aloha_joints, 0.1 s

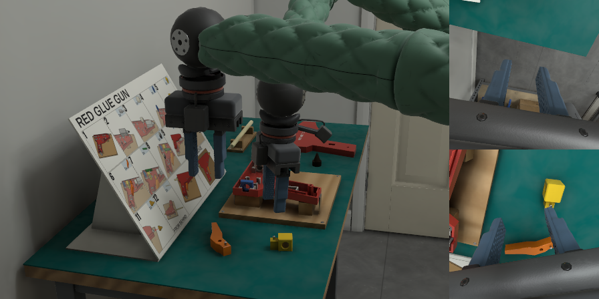R joints 121 1 -113 95 -63 66 58, 665 258 81, 6 3 -100, -43 90 0, 50. L joints 135 56 -126 98 -67 90 117, 757 430 213, 0 0 -100, -99 13 0, 32. Torso joints 447. Base. Camera 574 1326 594, 16 -92 -36, -99 -16 -3
[2.356, 0.986, -2.193, 1.715, -1.173, 1.577, 2.039, 0.29, 2.111, 0.012, -1.969, 1.656, -1.095, 1.150, 1.011, 0.46, 0.447, 0.000, 0.000, 0.000]

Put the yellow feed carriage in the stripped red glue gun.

[2.357, 0.985, -2.193, 1.715, -1.173, 1.577, 2.040, 0.29, 2.119, -0.064, -1.994, 1.612, -1.011, 1.149, 1.285, 0.46, 0.446, 0.000, 0.000, 0.000]
